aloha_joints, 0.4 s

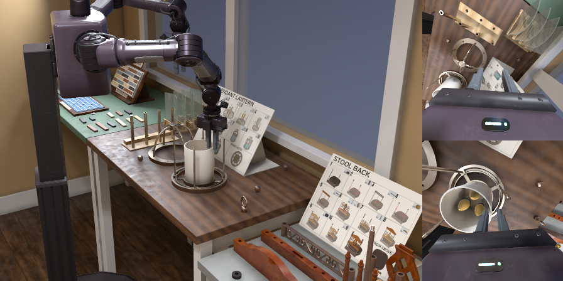R joints 96 22 -124 87 -58 6 113, 505 -124 171, 1 0 -100, 68 -73 1, 18. L joints 124 55 -128 94 -79 18 74, 500 350 352, 0 0 -100, 77 64 0, 42. Torso joints 926. Base. Camera -79 -1969 990, 28 88 -38, 95 -30 0
[2.159, 0.960, -2.235, 1.646, -1.379, 0.312, 1.299, 0.38, 1.672, 0.393, -2.173, 1.526, -1.006, 0.104, 1.964, 0.16, 0.926, 0.000, 0.000, 0.000]

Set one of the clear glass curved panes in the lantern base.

[2.088, 1.016, -2.342, 1.495, -1.265, 0.285, 0.933, 0.20, 1.859, 0.571, -2.193, 1.679, -1.080, 0.181, 1.906, 0.16, 0.926, 0.000, 0.000, 0.000]
